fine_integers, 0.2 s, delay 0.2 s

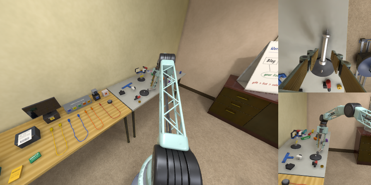R 711 -758 83, 7 27 -96, -97 25 0, 48. Camera 42 150 812, 57 -55 -61, -69 -72 0
71090,-75805,8275,-17756,23014,2602,4843

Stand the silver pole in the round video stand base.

71603,-74368,4912,-17760,23015,2611,4842
